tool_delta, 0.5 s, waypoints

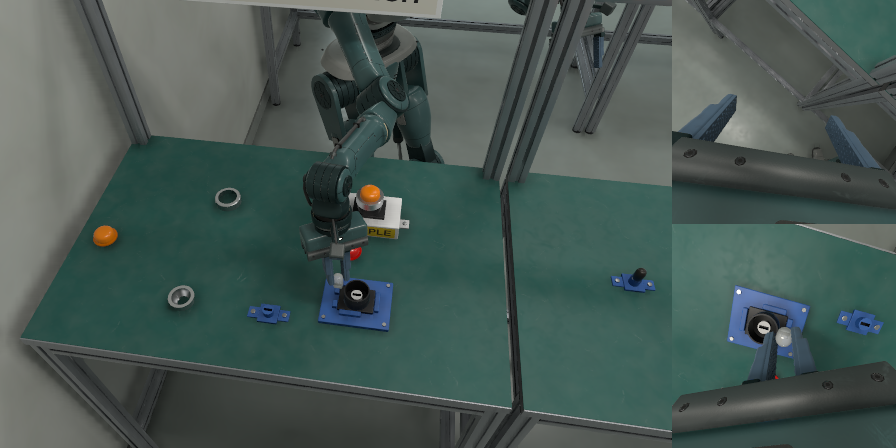R -4 830 552, 6 98 -21, -94 -1 -33, 19. L 596 794 1142, 18 85 -49, -94 0 -35, 110. Base. Camera 943, -1 78 63, 100 1 0

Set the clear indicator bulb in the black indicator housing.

R507462506500500500496
